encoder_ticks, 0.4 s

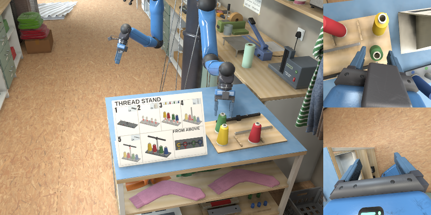R joints 6 -9 135 1 -102 -146, 430 -246 953, 41 -2 -91, -58 -78 -24, 94. L joints 48 34 80 5 -90 -10, 515 673 980, 34 25 -91, 60 -80 0, 64. Torso joints 698. Base. Camera 1669 1296 1836, -62 -56 -54, -68 74 2
2113,1949,3584,2062,887,385,94,2595,2438,2963,2101,1022,1933,64,698,0,0,2048

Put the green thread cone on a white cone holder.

2113,1949,3584,2062,887,385,94,2596,2419,2926,2101,1078,1927,64,698,0,0,2048
